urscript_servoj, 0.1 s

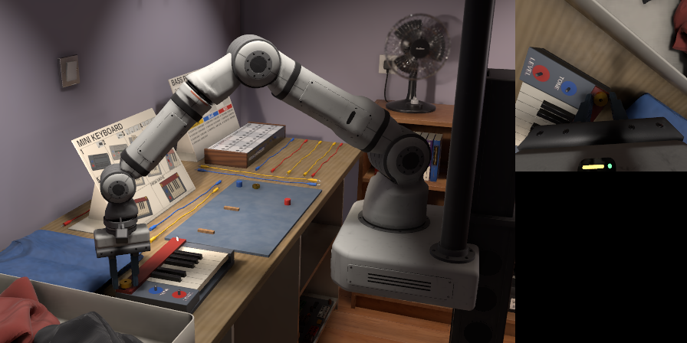R joints -32 52 85 0 44 85, 586 329 62, 0 0 -100, 80 60 0, 31. Torso joints 518. Base. Camera -66 1389 718, 30 -90 -32, -95 -32 0
servoj([-0.5572, 0.9020, 1.4749, 0.0041, 0.7667, 1.4821])
rq_move(184)
set_torso([0.518])
set_base([0.000, 0.000, 0.0000])

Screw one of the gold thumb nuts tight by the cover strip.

servoj([-0.5566, 0.8989, 1.4808, 0.0064, 0.7573, 0.9303])
